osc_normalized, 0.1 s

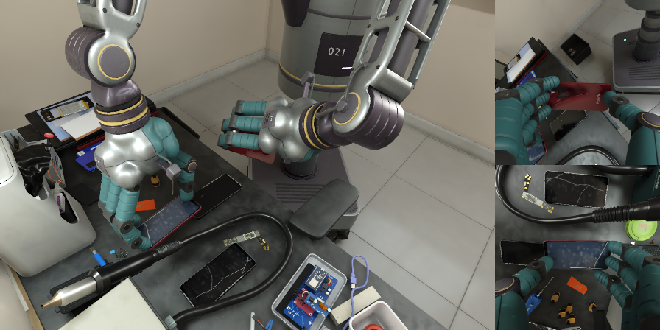R 717 -502 94, 9 12 -99, 75 -66 -1, 116, tips 0 -69 232, 37 76 235, 0 75 235, -37 52 233. L 542 -285 169, -64 -40 -66, -12 90 -43, 118, tips 0 71 232, 37 -50 233, 0 -76 235, -37 -76 234. Camera 1115 -334 646, -71 4 -71, 0 100 5

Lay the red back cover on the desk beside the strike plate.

[0.035, -0.001, -0.078, -0.036, 0.029, -0.005, -0.01, 0.000, 0.000, 0.000, 0.000, 0.000, 0.000, 0.000, 0.000, 0.000, 0.000, 0.000, 0.000, -0.039, -0.041, -0.025, 0.010, -0.071, -0.053, -0.03, 0.000, 0.000, 0.000, 0.000, 0.000, 0.000, 0.000, 0.000, 0.000, 0.000, 0.000, 0.000]
